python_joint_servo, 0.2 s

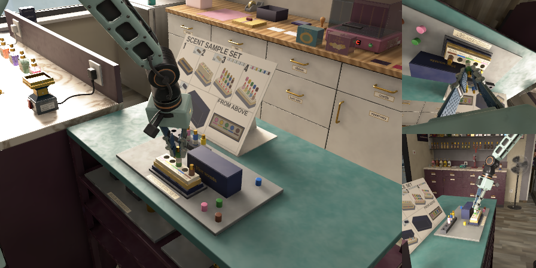R joints 14 31 13 113 21 23 -64, 554 40 108, 28 23 -93, -67 74 -1, 15. Torso joints 420. Camera 90 -673 645, 52 69 -50, 80 -60 1
arm.servo_j([0.237, 0.537, 0.221, 1.972, 0.365, 0.396, -1.115])
arm.gripper.move(0.015)
torso.move(0.420)

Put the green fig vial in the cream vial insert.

arm.servo_j([0.242, 0.546, 0.227, 1.980, 0.368, 0.375, -1.123])
arm.gripper.move(0.007)
